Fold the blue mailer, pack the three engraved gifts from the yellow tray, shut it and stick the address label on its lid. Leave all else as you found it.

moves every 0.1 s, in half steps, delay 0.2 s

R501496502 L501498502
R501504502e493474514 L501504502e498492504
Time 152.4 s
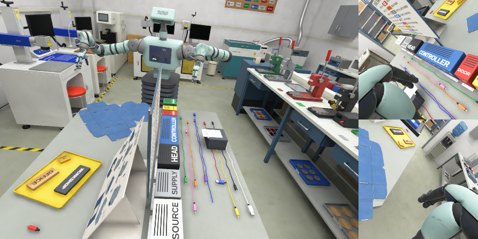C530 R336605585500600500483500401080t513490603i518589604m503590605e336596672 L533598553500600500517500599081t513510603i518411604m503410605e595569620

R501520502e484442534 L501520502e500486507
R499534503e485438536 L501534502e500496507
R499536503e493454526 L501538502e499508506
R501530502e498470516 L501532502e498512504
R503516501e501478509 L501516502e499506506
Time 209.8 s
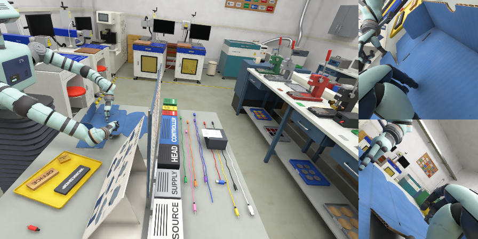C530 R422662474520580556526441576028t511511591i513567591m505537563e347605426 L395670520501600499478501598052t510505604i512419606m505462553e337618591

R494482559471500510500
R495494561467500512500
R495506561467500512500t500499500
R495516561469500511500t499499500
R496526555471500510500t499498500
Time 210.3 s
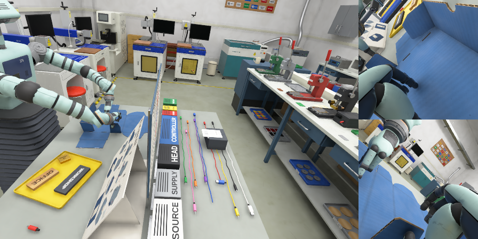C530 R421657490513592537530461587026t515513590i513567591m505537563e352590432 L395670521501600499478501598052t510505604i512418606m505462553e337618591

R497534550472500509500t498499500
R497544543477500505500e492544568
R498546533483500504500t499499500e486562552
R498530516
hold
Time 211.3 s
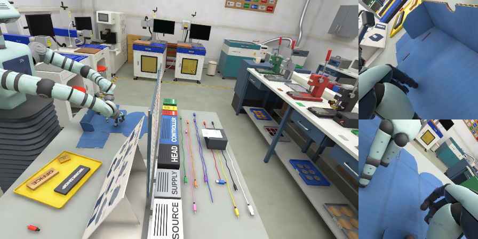C530 R419670505503600509533491594028t513511590i513567591m505537563e352597456 L395670521501600500478501598052t510505604i512418606m505462553e337618591

R501438468506500498500
R500440464506500498500
R493450442
R486462421501498502500
R480476408501496502500
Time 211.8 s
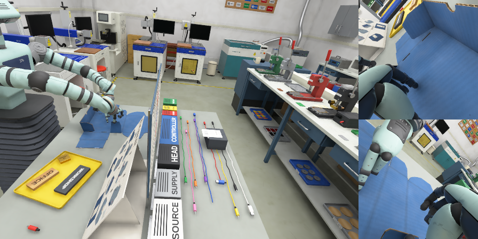C530 R419658499505599512533487594028t513511590i513567591m505537563e354583445 L395670521501600500478501598052t510505604i512418606m505462553e337618591

R477486403
R468502404503496501500
R461518408503494501500
R458528410504494499500
R456532414506494501500
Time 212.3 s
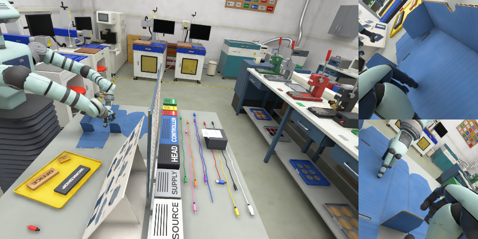C530 R411653472505599515530484594028t513511590i513567591m505537563e348574419 L395670521501600500478501598052t510505604i512418606m505462553e337618591

R456532414506494501500
R458536418504494499500
R467548443
R480558470501498502500
R493552493
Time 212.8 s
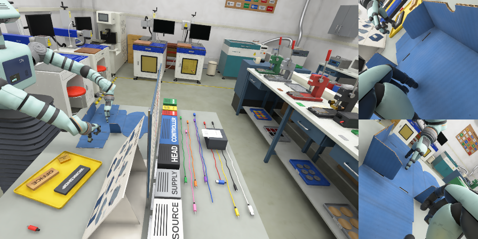C530 R400661451506598519525480595028t513511590i513567591m505537563e340578404 L395670521501600500478501598052t510505604i512418606m505462553e337618591

R498536508
R499518517
R497504521500500500500
R498502518506500498500
R500498512511500498500t501500500
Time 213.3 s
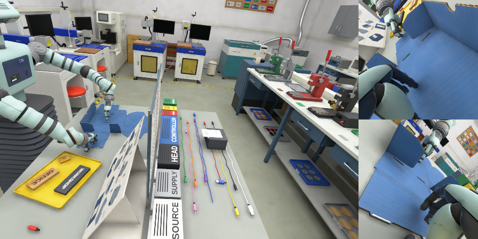C530 R397672449505598520525480595028t513511590i513567591m505537563e340587403 L395670521501600500478501598052t510505604i512418606m505462553e337618591

R500492507512500497500
R501486504511500498500e497502495
R501488494503500501500
R503496486494500502500t501502500
R502510489489500502500
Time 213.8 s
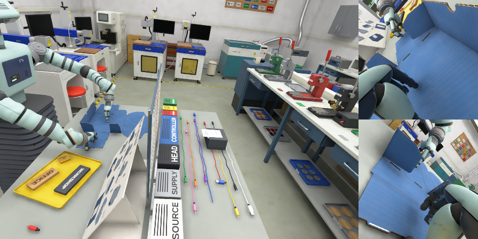C530 R397670451507596527524472593029t513510591i513567591m505537563e339587402 L395670521501600499478501598052t510505604i512419606m505462553e337618591

R501518497489500502500
R502510506492500503500
R499506513t499499500
R501506516
R499504517504500499500
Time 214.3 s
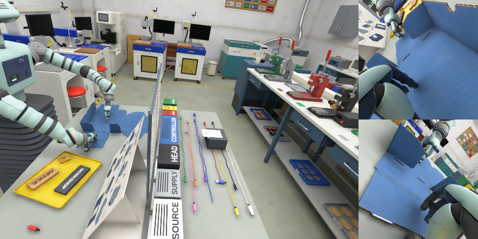C530 R397672449505598520524480595028t513511591i513567591m505537563e340586404 L395670521501600500478501598052t509505604i512419606m505462553e337618590

R498498511515500497500t501500500
R499492506526500495500
R499490503532500494500
R499488503533500492500t502501500
R498484504533500492500t503502499
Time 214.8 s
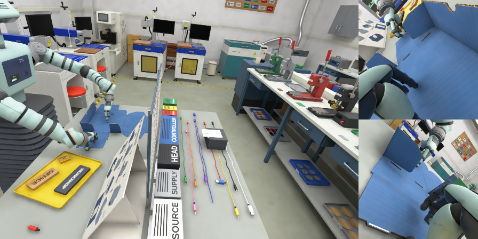C530 R397671451507596528524471593029t511510591i513567591m505537563e339589402 L395670521501600499478501598052t510505604i512419606m505462553e337618591

R499480506533500492500
R499466510527500494500
R498452516520500494500
R497438528
R495428539t502502499
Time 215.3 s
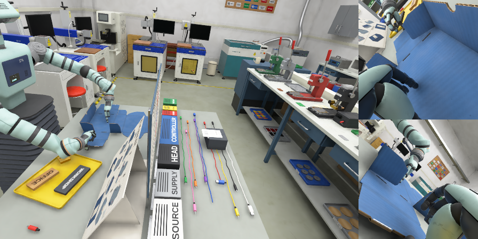C530 R397666451513583553521445581029t512510591i513567591m505537563e334597398 L395670521501600499478501598052t510505604i512419606m505462553e337618591

R495426551499500503500
R495430561495500503500
R493438569492500503500t502500500e512444511
R493448574491500504500
R493460581491500504500t501499500
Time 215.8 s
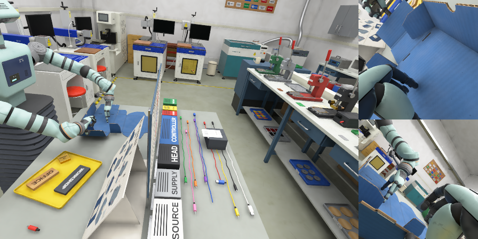C530 R396646464514583554520444580027t514512590i513567591m505537563e333582395 L395670521501600499478501598052t510505604i512419606m505462553e337618591

R492472586489500502500t500499500
R492486589491500501500t499499500
R492496582492500503500
R495500551t499499500
Rt499500500
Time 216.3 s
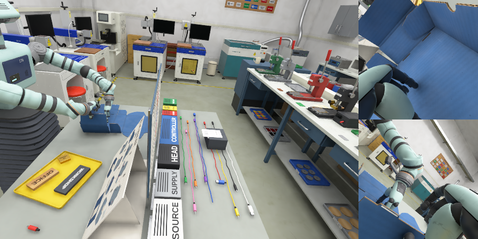C530 R394639484512587547522451585028t515511590i513567591m505537563e339575403 L395670521501600499478501598052t510505604i512419606m505462553e337618591

Rt499500500
R500498500497500499500t499500500
R502488499487498502500t499500500
R502476496476496507500
R502472492471494507500
